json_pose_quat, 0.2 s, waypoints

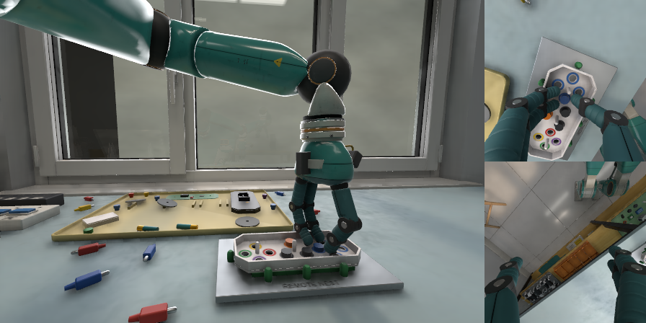R 347 -270 237, 0 0 -100, 0 100 0, 126, tips 0 -75 146, 12 74 147, -12 74 147. L 463 110 37, 1 -3 -100, -54 -84 2, 16, tips 0 17 145, 12 -15 146, -12 -16 147. Base. Head 34 6. Camera 163 52 182, 82 56 -10, 56 -83 0
{"right": {"position": [0.347, -0.270, 0.237], "rotation": [0.001, 0.000, 1.000, 0.000], "gripper": 0.126, "thumb": [0.000, -0.075, 0.146], "index": [0.012, 0.074, 0.147], "middle": [-0.012, 0.074, 0.147]}, "left": {"position": [0.463, 0.110, 0.037], "rotation": [0.015, 0.960, -0.279, 0.008], "gripper": 0.016, "thumb": [0.000, 0.017, 0.145], "index": [0.012, -0.015, 0.146], "middle": [-0.012, -0.016, 0.147]}, "base": [0.000, 0.000, 0.000], "head": [0.598, 0.099]}

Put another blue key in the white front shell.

{"left": {"position": [0.463, 0.110, 0.042], "gripper": 0.017, "thumb": [0.000, 0.018, 0.145], "index": [0.012, -0.016, 0.147], "middle": [-0.012, -0.017, 0.147]}}
